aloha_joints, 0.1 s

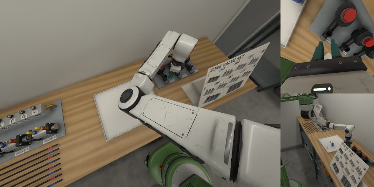R joints -36 51 89 102 -52 -98 69, 706 -171 104, 1 0 -100, 74 -67 1, 26. Torso joints 594. Base. Head -28 68. Camera 492 168 630, 33 -18 -93, -47 -88 0
[-0.626, 0.897, 1.557, 1.784, -0.905, -1.709, 1.204, 0.27, 0.594, 0.000, 0.000, 0.000, -0.490, 1.187]

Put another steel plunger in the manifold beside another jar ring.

[-0.820, 0.899, 1.653, 1.916, -0.906, -1.724, 1.235, 0.27, 0.594, 0.000, 0.000, 0.000, -0.490, 1.185]
